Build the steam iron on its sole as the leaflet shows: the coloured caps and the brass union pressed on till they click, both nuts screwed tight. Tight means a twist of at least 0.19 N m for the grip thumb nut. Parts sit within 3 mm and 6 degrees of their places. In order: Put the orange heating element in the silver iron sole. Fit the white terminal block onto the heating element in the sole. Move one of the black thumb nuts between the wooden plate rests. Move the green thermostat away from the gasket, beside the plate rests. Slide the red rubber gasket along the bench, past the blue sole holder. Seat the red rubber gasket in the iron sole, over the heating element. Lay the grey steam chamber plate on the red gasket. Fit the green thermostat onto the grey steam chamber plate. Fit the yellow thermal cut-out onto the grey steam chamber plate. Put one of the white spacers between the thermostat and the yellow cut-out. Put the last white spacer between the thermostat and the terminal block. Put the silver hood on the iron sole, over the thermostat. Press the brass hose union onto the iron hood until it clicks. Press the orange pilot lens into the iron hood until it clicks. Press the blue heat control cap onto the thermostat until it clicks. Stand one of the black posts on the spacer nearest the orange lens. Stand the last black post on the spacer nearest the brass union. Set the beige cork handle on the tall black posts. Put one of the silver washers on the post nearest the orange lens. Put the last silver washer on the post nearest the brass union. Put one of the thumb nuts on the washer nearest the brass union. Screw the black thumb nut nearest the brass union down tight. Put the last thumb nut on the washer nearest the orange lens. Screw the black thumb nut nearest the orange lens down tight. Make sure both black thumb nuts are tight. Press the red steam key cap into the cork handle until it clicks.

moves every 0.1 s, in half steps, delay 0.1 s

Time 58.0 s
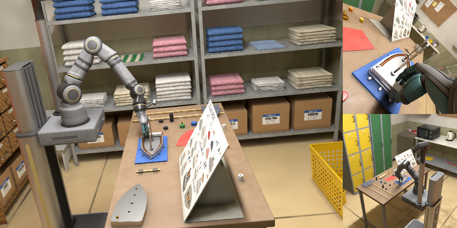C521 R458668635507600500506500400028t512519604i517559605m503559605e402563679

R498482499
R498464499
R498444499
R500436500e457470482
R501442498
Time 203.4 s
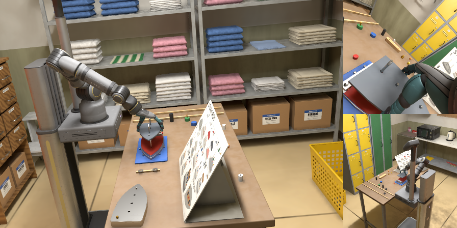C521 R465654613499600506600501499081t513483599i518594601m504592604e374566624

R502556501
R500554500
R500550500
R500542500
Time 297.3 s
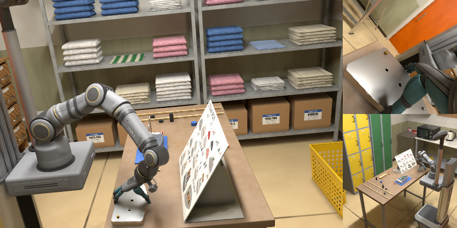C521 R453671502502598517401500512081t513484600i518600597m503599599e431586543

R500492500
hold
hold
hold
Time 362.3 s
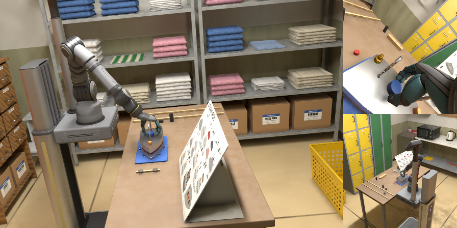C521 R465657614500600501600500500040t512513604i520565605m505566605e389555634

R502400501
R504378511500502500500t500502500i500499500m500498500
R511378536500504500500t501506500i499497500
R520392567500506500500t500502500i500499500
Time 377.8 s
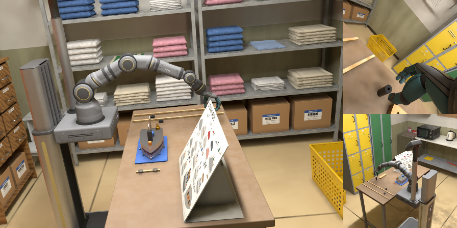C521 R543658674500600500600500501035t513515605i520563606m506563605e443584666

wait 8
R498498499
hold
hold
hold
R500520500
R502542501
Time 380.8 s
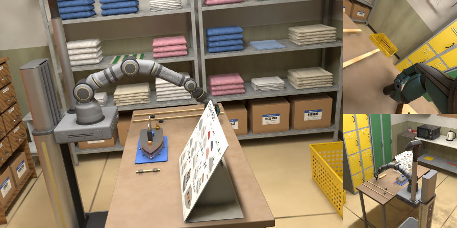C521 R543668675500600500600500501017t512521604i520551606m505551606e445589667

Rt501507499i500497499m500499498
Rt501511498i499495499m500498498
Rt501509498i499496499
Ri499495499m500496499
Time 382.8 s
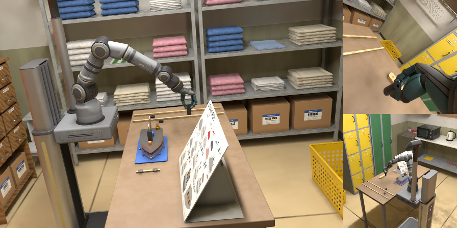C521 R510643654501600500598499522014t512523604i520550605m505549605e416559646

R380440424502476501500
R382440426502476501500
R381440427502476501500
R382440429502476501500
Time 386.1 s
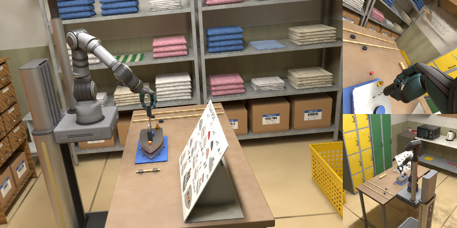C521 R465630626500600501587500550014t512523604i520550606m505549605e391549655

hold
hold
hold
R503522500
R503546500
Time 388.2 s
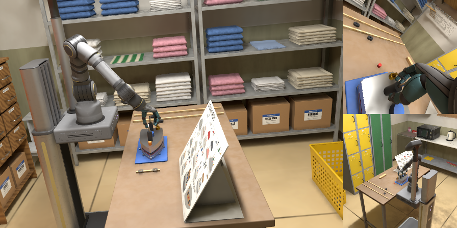C521 R465652626500600501587500550031t512516605i520559606m505559605e391554637

hold
Rt500501500
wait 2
R501480498
R501458498
R500436500
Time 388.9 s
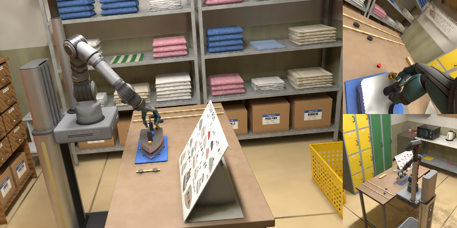C521 R465651626500600500587500550032t513517604i520562606m505561605e391554637

R500426500
R502432501
R502446501
R501466498
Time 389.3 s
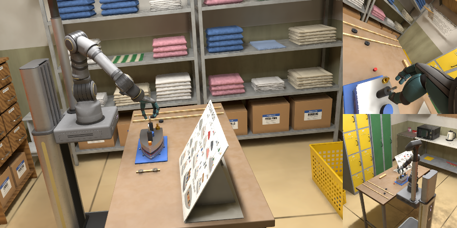C521 R465640626500600500587500550032t513517604i520562606m505561605e391551647

R501482498
hold
hold
hold
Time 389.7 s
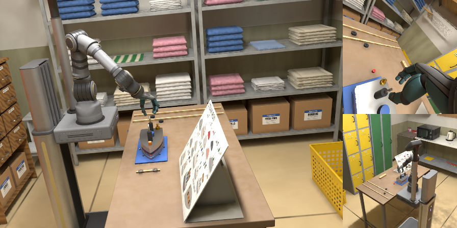C521 R465637626500600500587500550032t513517604i520562606m505561605e390550650

hold
Rt500497501i500504501m500502500
Rt500489501i500513501m500509501
Rt500480500i499522500m499519501
Rt500477498i498521498m498522500
Rt500482498i498514497m498519499
hold
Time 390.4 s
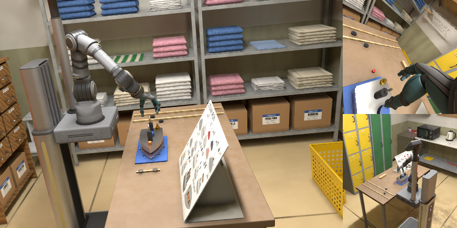C521 R465637626500600500587500550069t513499605i519583606m504578607e390550650

hold
Ri500503499
R503496500t500507501i500499500m500498499
R504472501t500512501i500493500m500492499
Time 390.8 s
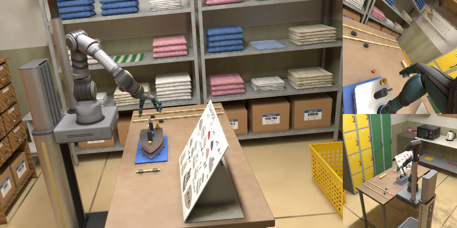C521 R465637626500600500587500550081t513490603i518587605m503589606e390550650

R514452502500504500500t500515501i500489500m500488500
R548466512500510500500t500513500i500491499m500487500
R585498520500516500500t500505500i500491499m500488500
R613530528500520500500t500504500i500495500m500495500
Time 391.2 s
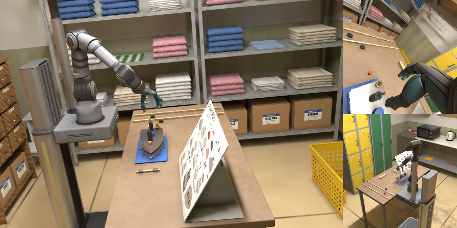C521 R469631627500600500588500547057t513506605i518575605m503575605e391549653

R627546530500522500500t500503500i500499500m500500501
R632554533498524499500t500508500i500498500m500501500
R633558535500524497500t500501500m500497500
R633558535500524497500t500502500i500497500m500498500
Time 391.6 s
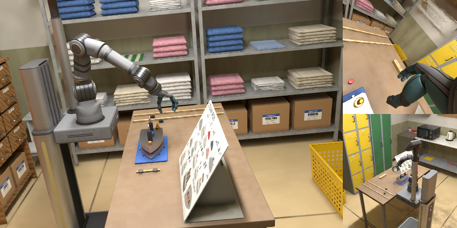C521 R488638631499600500593501536048t513511605i518571605m503573605e398554640

R633560535500524497500t500498500i500499500m500498500
R633560535498526499500t500498500m500499500
R632560533498526499500
R632560533497524497500
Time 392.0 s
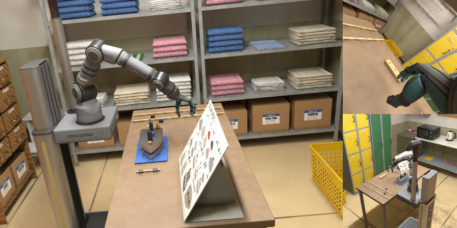C521 R509647637499600501597501524047t513510605i518569605m503570605e414562637

R629558534497524497500
R626558534498524499500
R617554532498522499500
R590552524498518499500
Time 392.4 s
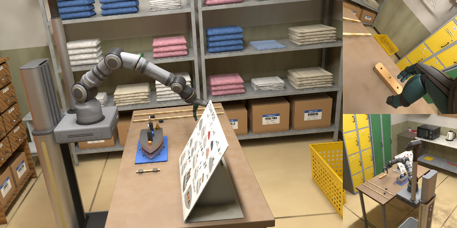C521 R530657642499600501599501510048t513509605i518569605m503570605e432574643

R558548515
R530534508
hold
hold
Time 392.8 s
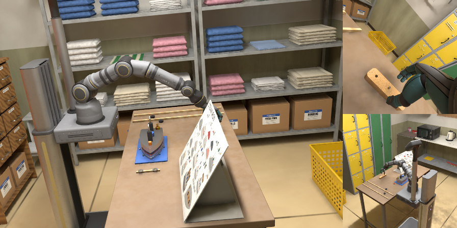C521 R539664645499600501600501504048t513509605i518569605m503570605e442585649

hold
hold
R498500499
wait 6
R498498499
hold
hold
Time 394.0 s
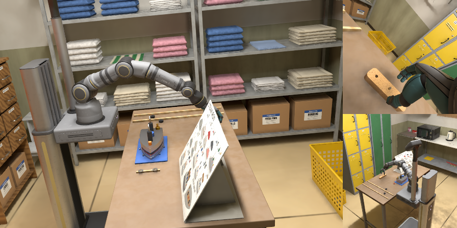C521 R539664645500600501600500504048t513509605i518569605m503570605e442586649

hold
R500520503500502500500
R502540504
R502556504
R500556503
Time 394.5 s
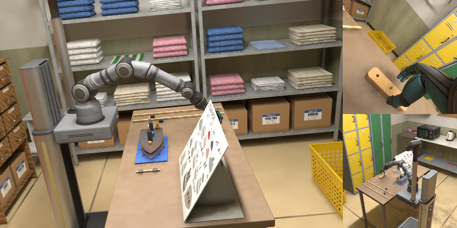C521 R539665645500600501600500504048t513509605i518569605m503570605e443587649

R500538500
R500522500
R500508500
Rt500503500i500497500m500497500
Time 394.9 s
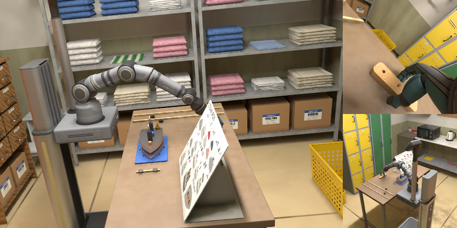C521 R540673645500600501600500503048t513509605i518569605m503570605e444591649

Rt500505500i500495500m500495500
Ri500495500m500495500
Rt500504500i500495500m500495500
Rt500504500i500495500m500495500
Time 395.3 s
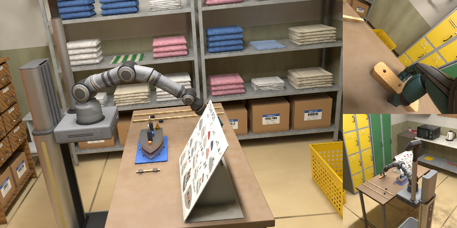C521 R540674645500600501600500503040t513513605i518565605m503566605e444591649

Rt500504500i500495500m500495500
Rt500504500i500496500m500495500
Rt500504500i500495500m500495500
Rt500499500i501500500m500497500
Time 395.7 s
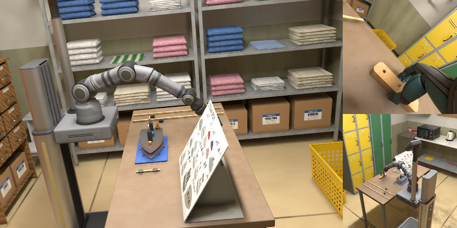C521 R540674645500600501600500503031t513517605i518560605m503560605e444591649

Rt500509498i500495499m500497499
Rt501519495i499490497m500495498
Rt502526492i499485496m500493497
Rt502524493m500492497
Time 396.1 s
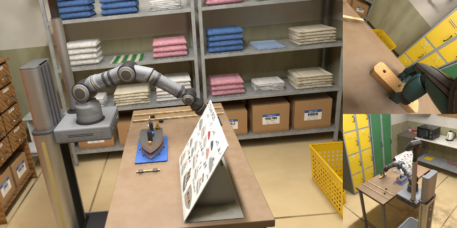C521 R540674645500600501600500503027t513519604i517558605m503558605e444591649

Rt502524493i500484496m501491497
Ri500484495
hold
hold
R497472500
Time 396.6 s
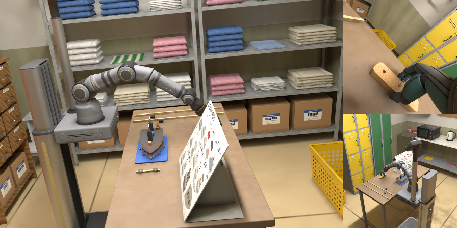C521 R540674645500600501600500503026t513519604i519557605m504558605e444591649

R492446501
R472416502
R449400504
R428394507
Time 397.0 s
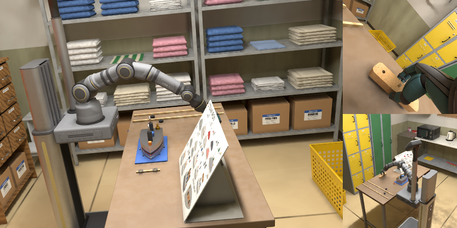C521 R538668646500600500600500503026t512519604i519557605m504558605e442586649

R415392507
R410392510t504525492i498485495
R410392510
R412396511
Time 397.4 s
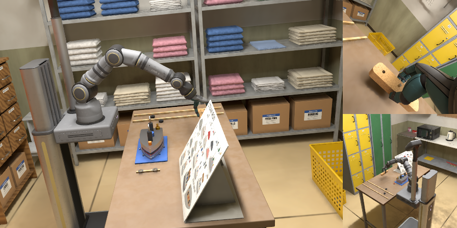C521 R526651647501600500600499503026t513519604i518557605m504558605e430569650

R417404508
R431420507
R448440506
R468464504
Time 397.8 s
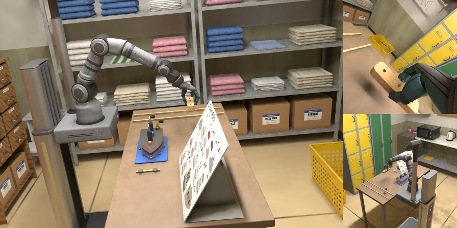C521 R513635648501600500600499503026t514519604i517558605m504558605e416557653

hold
hold
hold
R501498498
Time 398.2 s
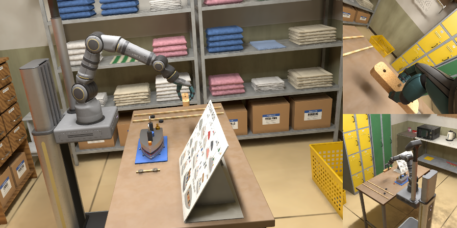C521 R509631649500600500600500503026t514519604i517558605m504558605e411555654

Rt501524492
B498497500
B494490500
B487478500
B480467500
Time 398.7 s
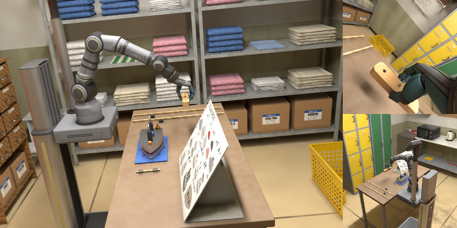C521 R509631648500600500600500503026t513519604i517558605m504558605e410555653

B474458500
B470451500
B468447500
B467446500
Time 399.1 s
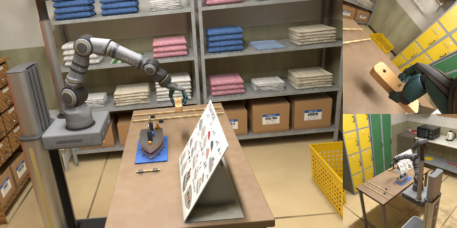C521 R498631630500600500600500503026t513519604i517558605m504558605e400555636

B468447500
B470451501
B474457501
B480466500
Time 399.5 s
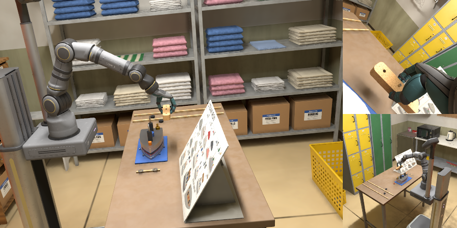C521 R486631610500600501600500503026t513519604i517558605m504558605e387555614

B486476500
B493488500
hold
hold
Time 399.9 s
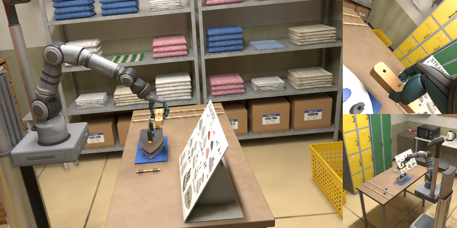C521 R478630596500600501600500504026t513519604i517557605m504558605e380555603

hold
hold
hold
hold
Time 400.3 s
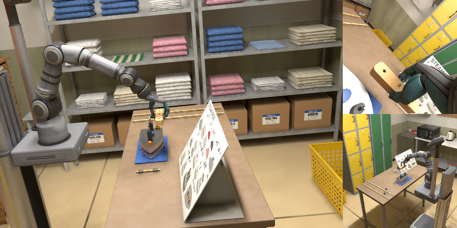C521 R478631597500600501600500503026t513519604i517558605m504558605e380555603

R488496514
R476492532500502500500
R458486556500504500500
R446482572500506500500
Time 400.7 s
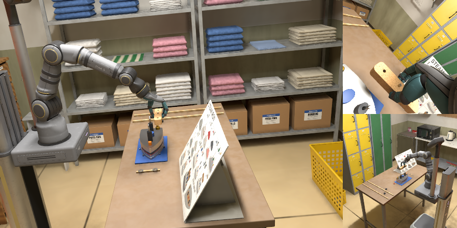C521 R477630599500600501600500503026t513519604i517558605m504558605e379554604

R442480577
R445484571500504500500
R459498552
R476512532499502502500
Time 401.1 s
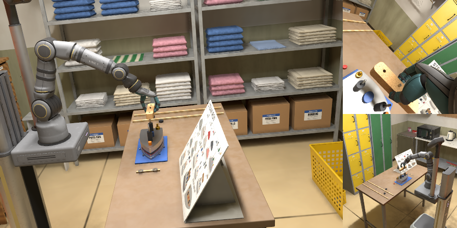C521 R468627610500600500600500501026t513519604i517558605m504558605e370550609

R488516514
hold
Rt500524492i500485495m499492497
hold
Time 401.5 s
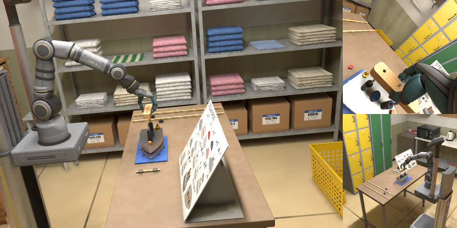C521 R465629614500600500600500500026t513519604i517558605m504558605e368550611

hold
hold
hold
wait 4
R501508498501502498500t503524493m501491497
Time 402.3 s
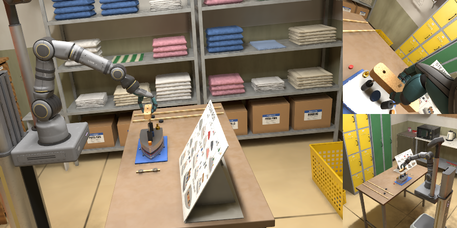C521 R465629614500600500600500500026t511519604i518557605m503558605e368550611

R500518497503502497500
R500526497504502495500
R498528496
R497526497504502498500
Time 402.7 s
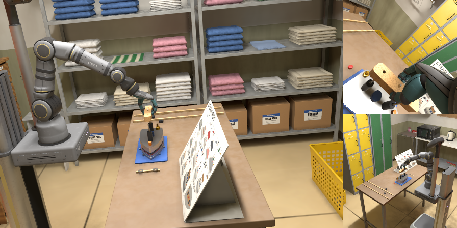C521 R465632614501600501600499499026t512519604i518557605m503558605e368550611

R500522497
R501520498
R501518498
R500518500
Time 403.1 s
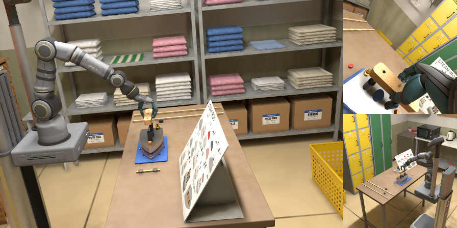C521 R465635614502600502600498498026t512519604i518557605m503558605e370550610

R500516500
R500512500
Rt504525492
hold
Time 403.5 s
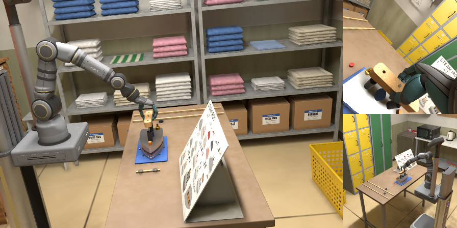C521 R465638614502600502600498498026t512519604i518557605m503558605e371551610

hold
R501500498
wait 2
R501514498
R501526498
